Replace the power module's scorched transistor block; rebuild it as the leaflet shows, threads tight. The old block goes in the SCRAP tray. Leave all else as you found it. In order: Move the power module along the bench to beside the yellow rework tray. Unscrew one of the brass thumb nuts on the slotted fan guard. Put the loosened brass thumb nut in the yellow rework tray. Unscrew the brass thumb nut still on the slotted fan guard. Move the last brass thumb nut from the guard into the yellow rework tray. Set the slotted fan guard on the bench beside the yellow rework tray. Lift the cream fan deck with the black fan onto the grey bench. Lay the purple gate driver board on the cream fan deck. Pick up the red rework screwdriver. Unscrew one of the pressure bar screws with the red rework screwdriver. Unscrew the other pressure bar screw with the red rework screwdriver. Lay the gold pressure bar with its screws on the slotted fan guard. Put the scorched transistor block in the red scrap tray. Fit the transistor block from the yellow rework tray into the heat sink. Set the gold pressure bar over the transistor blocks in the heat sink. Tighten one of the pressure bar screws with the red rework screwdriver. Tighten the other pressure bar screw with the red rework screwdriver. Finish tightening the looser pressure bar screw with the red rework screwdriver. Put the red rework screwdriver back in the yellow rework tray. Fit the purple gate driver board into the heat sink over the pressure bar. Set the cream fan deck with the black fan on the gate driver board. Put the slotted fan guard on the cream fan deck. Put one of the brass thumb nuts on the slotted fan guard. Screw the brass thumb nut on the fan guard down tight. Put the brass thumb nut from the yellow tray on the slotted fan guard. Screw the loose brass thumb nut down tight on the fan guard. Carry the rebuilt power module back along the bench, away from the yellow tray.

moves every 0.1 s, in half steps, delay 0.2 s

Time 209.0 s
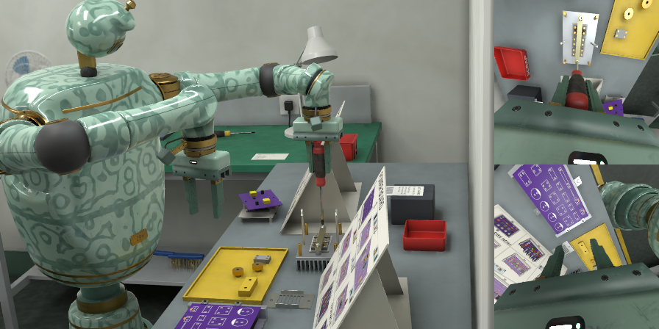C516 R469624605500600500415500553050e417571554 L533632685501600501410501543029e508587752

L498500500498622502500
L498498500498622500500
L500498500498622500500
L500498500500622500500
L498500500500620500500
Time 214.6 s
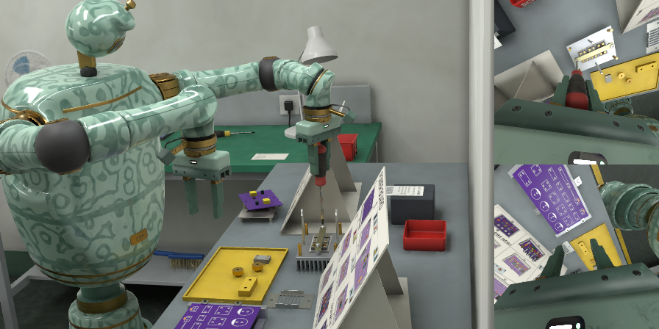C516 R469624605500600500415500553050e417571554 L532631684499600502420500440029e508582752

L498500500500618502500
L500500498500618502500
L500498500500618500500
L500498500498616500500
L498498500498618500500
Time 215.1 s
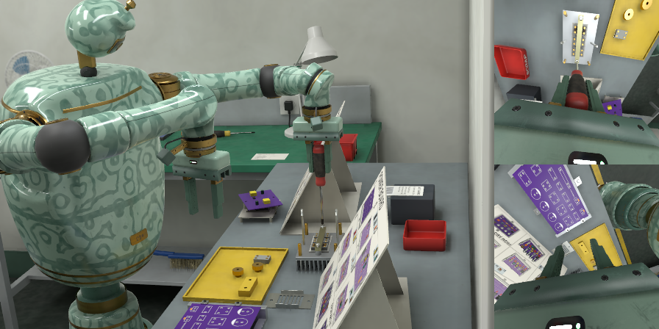C516 R469624605500600500415500553050e417571554 L533631684501600501409500541029e508587752

L500500500500618502500
L500500500500616500500
L500500500498616500500
L498498500498618500500
L498498498500618502500e500530492
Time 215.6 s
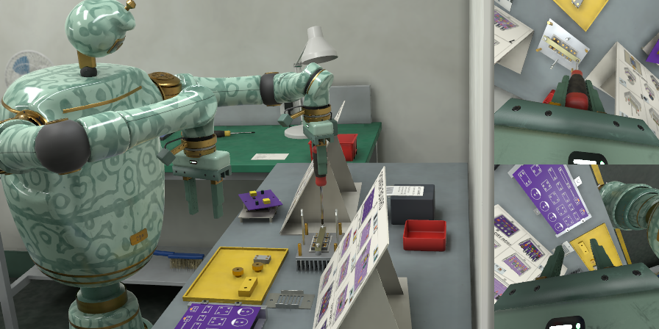C516 R469624605500600500415500553050e417571554 L533631684502600499492501600029e508592752

L498498498500616502500
L498500500500602502500
L500500500500582500500
L498500500500550500500
hold
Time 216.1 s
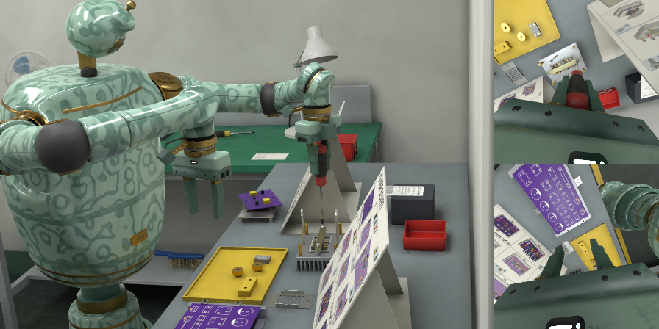C516 R469624605500600500415500553050e417571554 L532631684500600498579501561029e507599750

hold
hold
L500502502
L498506502
L498510502498496500500
L498510500498492498500
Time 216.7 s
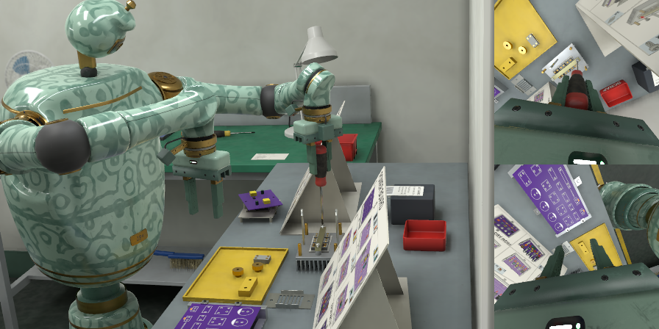C516 R469624605500600500415500553050e417571554 L532632684500600498587501549029e507600749

L498506500500482500500
L500504500500474500500
L500504500500480500500
hold
hold
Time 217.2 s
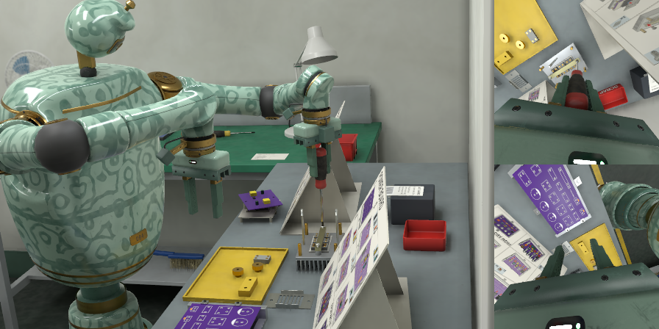C516 R469624605500600500415500553050e417571554 L532633685501600498581501559029e507601750

L500504500500462500500
L500504500500422500500
L500504500500396500500
L500504500500384500500
L498504500500378500500
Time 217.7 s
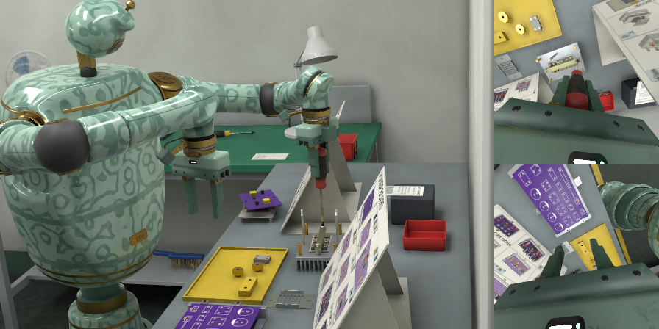C516 R469624605500600500415500553050e417571554 L532633685501600498560501580029e507599751

L498504500500378500500
L498504500500378500500
L498504500500378500500e502488498
L498504500500376500500
L498504500500376500500
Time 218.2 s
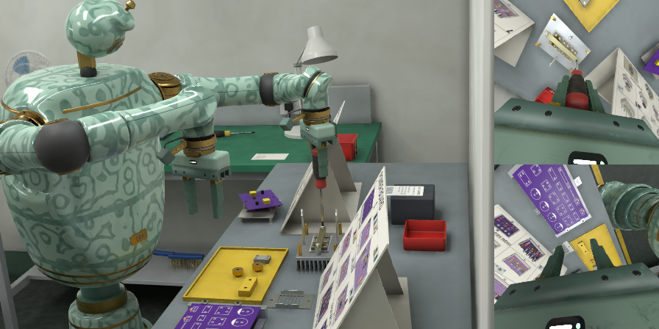C516 R469624605500600500415500553050e417571554 L532633685503600500459501591029e508592752

L498504500498376500500
L498504500498376500500
L500504498500378500500
L500504498500378500500
L498504498500376500500
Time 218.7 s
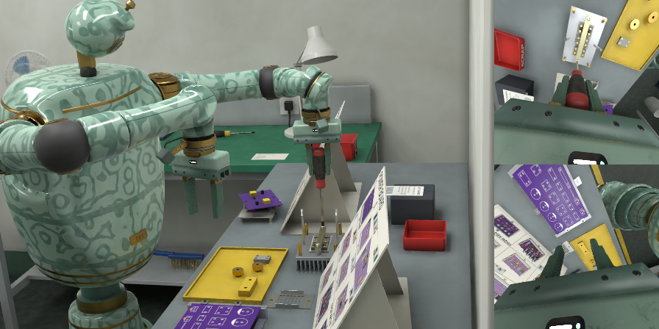C516 R469624605500600500415500553050e417571554 L532633685501600502400501504029e508587752

L498504500498376498500
L498504500498376498500
L500504498500376498500
L500504498500378500500
L500504498500378498500
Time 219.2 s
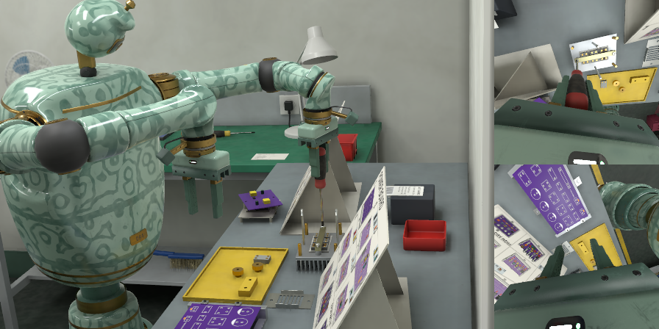C516 R469624605500600500415500553050e417571554 L532633685499600501451501413029e508582752

L498504500500382498500
L500502500500394498500
L500494500500438500500
L500486500500492500500
L498486500498552500500
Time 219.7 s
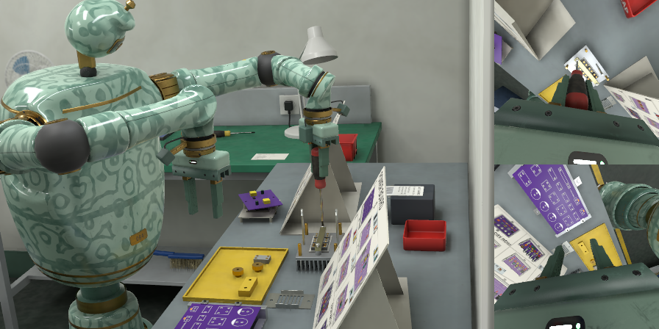C516 R469624605500600500415500553050e417571554 L532633685498600500551501414029e507578753

L498492500498594500500
L500498500500614500500
L500500500500620502500
L500500502500620502500
L500498502500622500500
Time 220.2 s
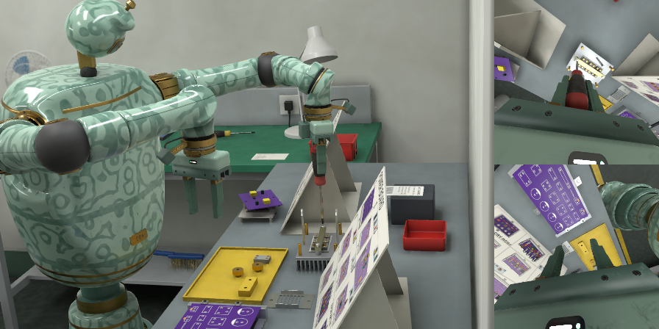C516 R469624605500600500415500553050e417571554 L532631685498600500505500400029e508579753

L500498502498622500500
L498498500498622502500
L500500500500620502500
L500500500500620500500
L500500500498620500500
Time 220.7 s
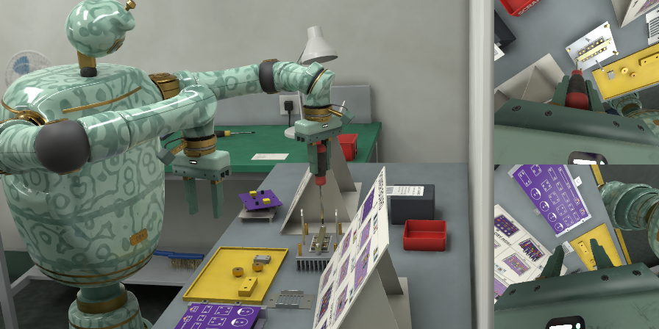C516 R469624605500600500415500553050e417571554 L532631685499600501413500450029e508584752

L498498500498622500500
L500498500500622500500
L500500500500622500500
L500500500500620502500
L498498500498620502500
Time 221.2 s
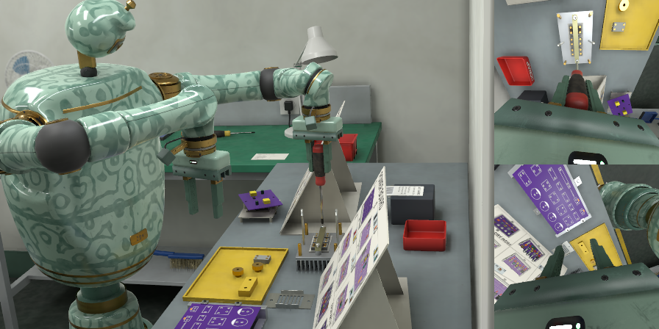C516 R469624605500600500415500553050e417571554 L532631685501600501416501555029e508589752

L498498500498622500500
L498500498498622500500
L500500498500622500500e499532490
L500500500500620500500
L498500500500616502500
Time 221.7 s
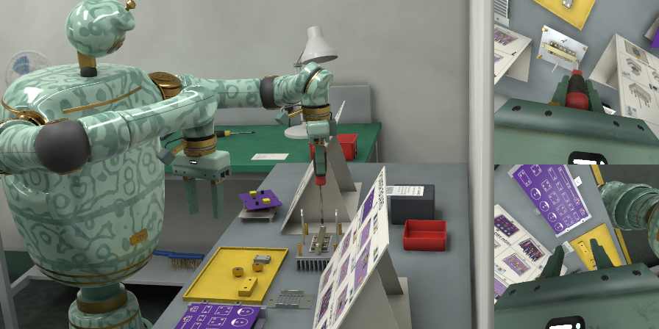C516 R469624605500600500415500553050e417571554 L532631685502600499510501599029e508595751

L498500500500604502500e500512494
L498506500500566500500
L500512500500526500500
L500512500500490500500
L498506500500472500500
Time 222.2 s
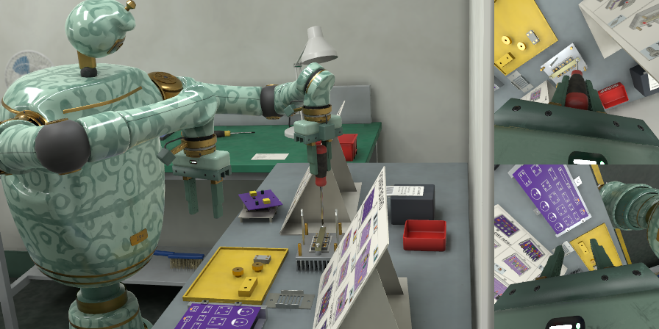C516 R469624605500600500415500553050e417571554 L532632684500600498585501552029e507601749

L498504500500476498500
hold
hold
L500504502500460500500
L500504502500420500500
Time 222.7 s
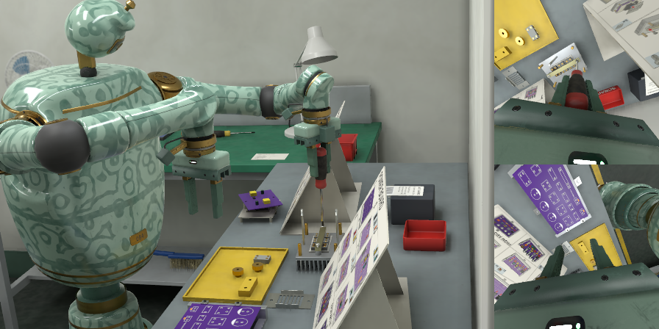C516 R469624605500600500415500553050e417571554 L532633684501600498579500561029e507601750

L500504502500394500500
L498504500500384500500
L498504500500378500500
L498504500500376500500
L498504500500378500500
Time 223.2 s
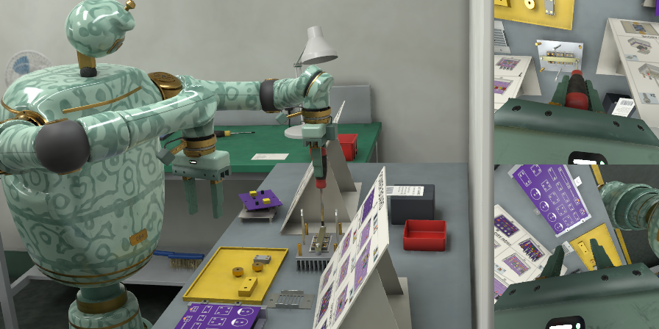C516 R469624605500600500415500553050e417571554 L533633685502600499523501597029e507596751

L498504500500376500500
L498504498500376500500
L498504498500376500500
L498504500500376500500
L498504500498376500500
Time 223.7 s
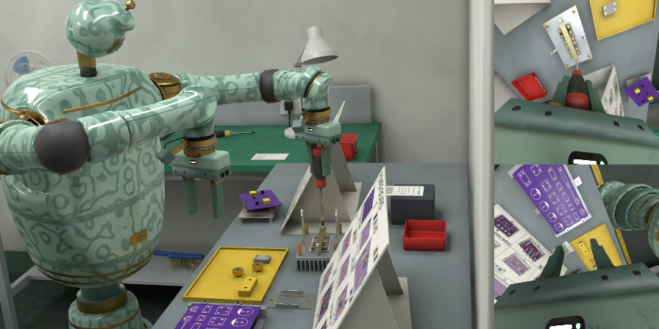C516 R469624605500600500415500553050e417571554 L533633685502600502424500565029e508590752

L498504500498376498500
L498504498500376498500
L498504498500376498500
L498504498498376498500
L498504500498376498500
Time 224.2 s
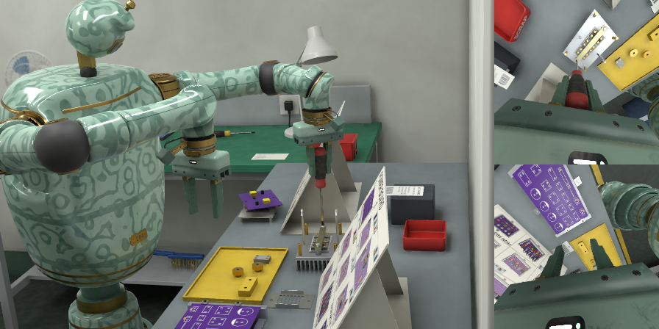C516 R469624605500600500415500553050e417571554 L532633685500600503408501461029e508584752

L500504500498376498500
L500504498498376498500
L500504498500378498500
L500504498500380498500
L500502500498394498500
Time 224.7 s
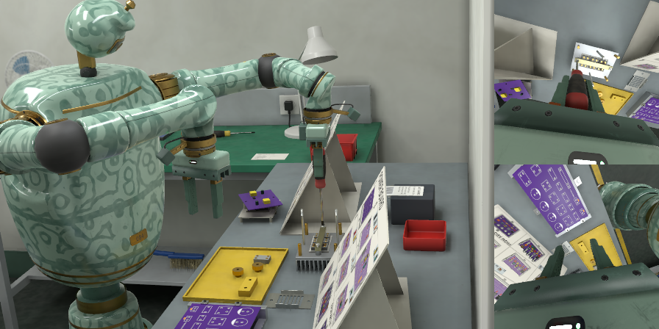C516 R469624605500600500415500553050e417571554 L532633685498600501493501400029e508579752

L500494500498438498500
L500486500498492500500
L500486500500550500500
L498492500500594500500
L498498500498614500500
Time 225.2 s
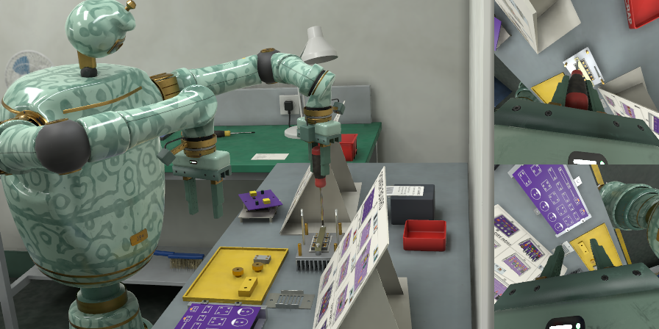C516 R469624605500600500415500553050e417571554 L532632684498600499556500417029e507577753

L500500502498620502500
L500500502500622502500
L500498500500622500500
L500498500500620500500
L500500500500622500500
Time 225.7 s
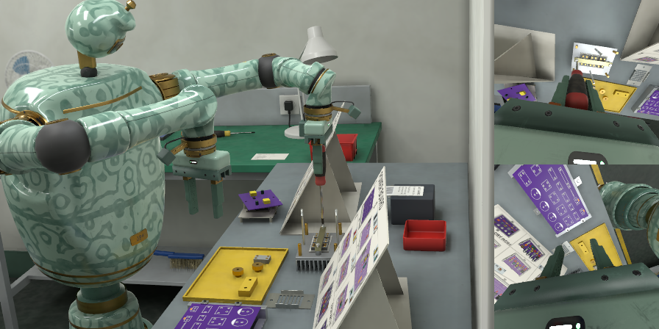C516 R469624605500600500415500553050e417571554 L532631685498600501462500407029e508580752

L500500500500622502500
L500498500500622502500
L500498500498622500500
L498500500498620500500
L498500502500620500500
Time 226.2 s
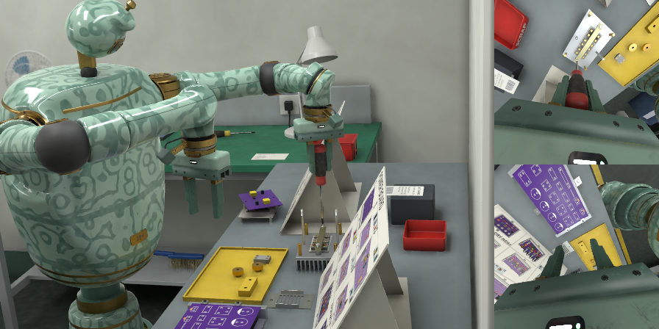C516 R469624605500600500415500553050e417571554 L533631685500600502400500492029e508585751

L500498500500622502500
L500498500500622502500e500530494
L500500500498622500500
L498500500498622500500
L498498498498622500500
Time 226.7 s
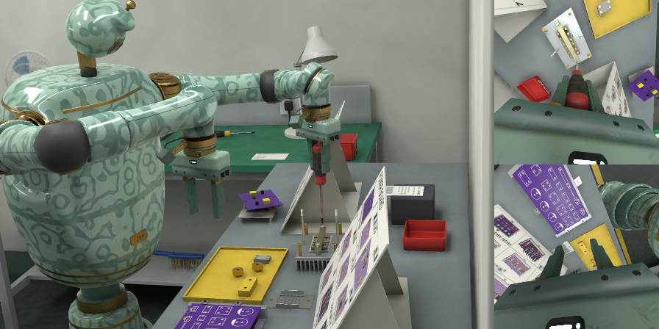C516 R469624605500600500415500553050e417571554 L533631685501600501447500585029e508591751

L500498498500622502500
L500500500500620502500
L500500500500614500500
L498500500498602500500
L498506500500566500500e498512498
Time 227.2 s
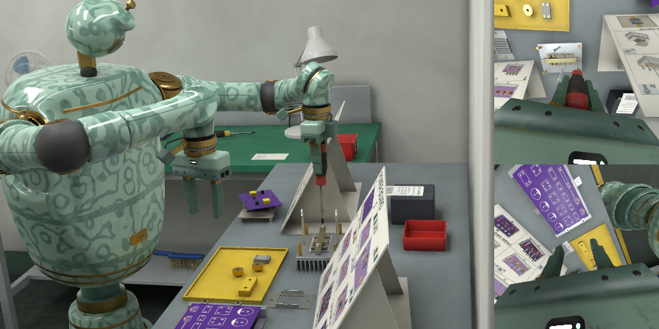C516 R469624605500600500415500553050e417571554 L533631684501600499552501585029e508598750

L498514500
L498512500500490500500
L500506502500472500500
L500504500500476500500
hold
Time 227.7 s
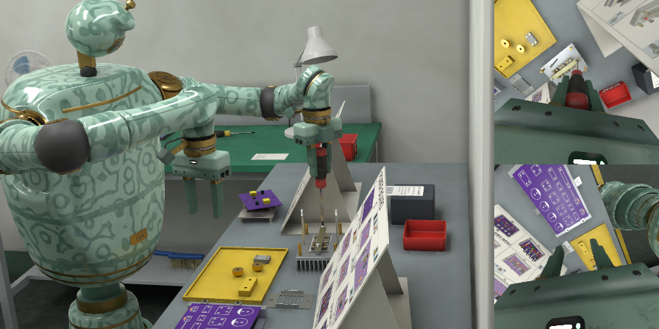C516 R469624605500600500415500553050e417571554 L532633684501600498585500553029e507601749

hold
hold
L500504502498462500500
L500504502500422500500
L500504500500396498500
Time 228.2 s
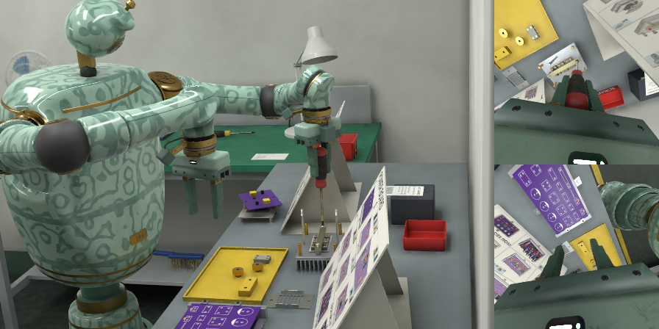C516 R469624605500600500415500553050e417571554 L532633684501600499579500561029e507601750

L498504500502384498500
L498504500500380500500
L500504500500378500500
L498504500500378500500
L498504500500378500500
